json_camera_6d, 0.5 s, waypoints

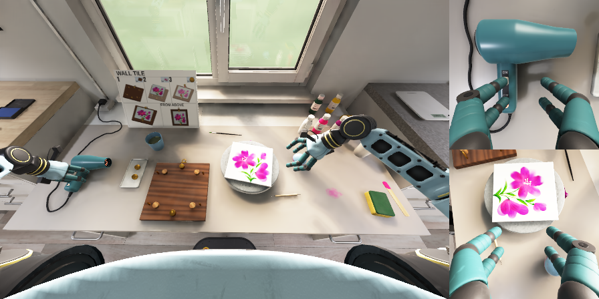R 268 31 587, -46 42 78, 24 -79 56, 69, tips 19 -43 131, 19 42 131, -19 43 131, -19 -43 131. L -631 114 638, 0 38 92, 100 1 0, 50, tips 19 33 131, 19 -33 131, -19 -33 131, -19 33 131. Base. Head 0 55. Camera 654, 0 -57 -82
{"right": {"position": [0.268, 0.031, 0.587], "rotation": [-0.857, -0.444, -0.261, 0.239, -0.791, 0.563], "gripper": 0.069, "thumb": [0.019, -0.043, 0.131], "index": [0.019, 0.042, 0.131], "middle": [-0.019, 0.043, 0.131], "ring": [-0.019, -0.043, 0.131]}, "left": {"position": [-0.631, 0.114, 0.638], "rotation": [0.010, -0.923, 0.385, 1.000, 0.010, 0.000], "gripper": 0.050, "thumb": [0.019, 0.033, 0.131], "index": [0.019, -0.033, 0.131], "middle": [-0.019, -0.033, 0.131], "ring": [-0.019, 0.033, 0.131]}, "base": [0.000, 0.000, 0.000], "head": [-0.001, 0.960]}

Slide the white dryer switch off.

{"right": {"position": [0.268, 0.031, 0.587], "rotation": [-0.858, -0.444, -0.260, 0.239, -0.791, 0.562], "gripper": 0.069, "thumb": [0.019, -0.043, 0.131], "index": [0.019, 0.043, 0.131], "middle": [-0.019, 0.043, 0.131], "ring": [-0.019, -0.043, 0.131]}, "left": {"position": [-0.630, 0.129, 0.633], "rotation": [0.007, -0.920, 0.392, 1.000, 0.004, -0.009], "gripper": 0.049, "thumb": [0.019, 0.033, 0.131], "index": [0.019, -0.032, 0.132], "middle": [-0.019, -0.033, 0.131], "ring": [-0.019, 0.033, 0.131]}, "base": [0.000, 0.000, 0.000], "head": [0.001, 0.959]}
